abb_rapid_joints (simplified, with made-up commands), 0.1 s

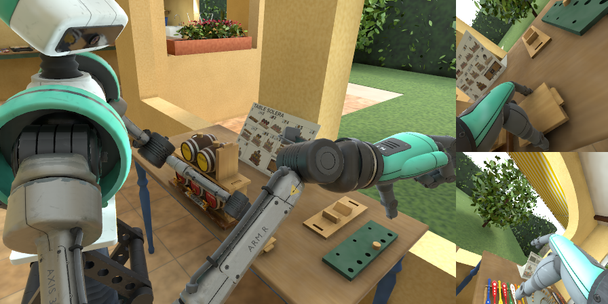R joints -4 62 28 124 41 -49 27, 515 -407 477, 67 -8 -74, 74 -1 67, 96, tips 15 -10 124, 24 103 125, 6 105 126, -10 41 66, -22 39 59. L joints 39 9 -72 74 -1 -85 84, 477 26 18, -3 15 -99, -93 -37 -3, 96, tips 15 13 123, 24 -101 126, 6 -106 125, -10 -40 66, -21 -39 60. Torso joints 348. Base. Camera 110 -655 712, 32 84 -44, 94 -35 2
T_ROB_R: MoveAbsJ [-3.6,62.1,27.5,124.5,41.0,-49.3,26.8], v10, fine, tool0;
T_ROB_R: g_MoveTo 96.0;
T_ROB_R: Set_thumb [15.3,-9.9,123.8];
T_ROB_R: Set_index [24.0,103.5,125.1];
T_ROB_R: Set_middle [6.1,104.7,125.6];
T_ROB_R: Set_ring [-10.0,40.6,65.9];
T_ROB_R: Set_little [-21.6,39.4,59.4];
T_ROB_L: MoveAbsJ [39.2,9.4,-71.8,74.0,-1.1,-84.6,84.3], v10, fine, tool0;
T_ROB_L: g_MoveTo 96.0;
T_ROB_L: Set_thumb [14.6,12.6,122.8];
T_ROB_L: Set_index [23.7,-101.3,125.7];
T_ROB_L: Set_middle [6.0,-106.3,125.1];
T_ROB_L: Set_ring [-10.0,-40.3,66.1];
T_ROB_L: Set_little [-21.5,-38.6,60.2];
Set_torso [348.0];
Set_base [0.0,0.0,0.0];

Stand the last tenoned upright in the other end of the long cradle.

T_ROB_R: g_MoveTo 95.6;
T_ROB_R: Set_thumb [15.4,-9.9,123.9];
T_ROB_R: Set_index [24.1,103.4,125.4];
T_ROB_R: Set_middle [6.1,104.5,125.6];
T_ROB_R: Set_ring [-10.1,40.1,66.3];
T_ROB_R: Set_little [-21.4,39.4,59.5];
T_ROB_L: MoveAbsJ [39.1,9.4,-71.8,74.0,-1.1,-84.6,84.3], v10, fine, tool0;
T_ROB_L: Set_thumb [14.6,9.6,123.8];
T_ROB_L: Set_index [23.7,-101.3,124.7];
T_ROB_L: Set_middle [6.0,-103.3,125.1];
T_ROB_L: Set_ring [-10.1,-40.5,66.2];
T_ROB_L: Set_little [-21.1,-38.7,60.2];
